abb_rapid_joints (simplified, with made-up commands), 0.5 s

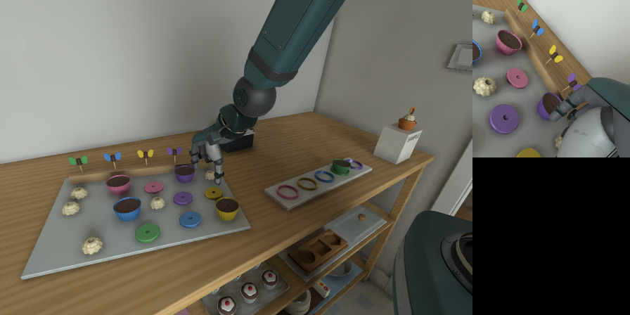R joints 20 25 127 -8 -1, 527 -153 910, 0 0 -100, 94 -33 0, 46, tips 16 5 125, 16 89 125, 6 43 74. Torso joints 636. Base. Camera 268 265 1213, 36 -81 -47, -90 -44 7
MoveAbsJ [19.9,24.8,126.7,-8.4,-0.5], v10, fine, tool0;
g_MoveTo 45.5;
Set_thumb [15.6,5.5,124.6];
Set_index [15.6,88.8,125.2];
Set_middle [6.3,43.3,73.8];
Set_torso [636.3];
Set_base [0.0,0.0,0.0];

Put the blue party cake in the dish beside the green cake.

MoveAbsJ [7.1,31.7,114.2,-2.7,0.0], v300, fine, tool0;
g_MoveTo 45.9;
Set_thumb [15.5,5.6,124.6];
Set_middle [6.3,43.5,73.0];
Set_base [0.1,0.0,0.0];
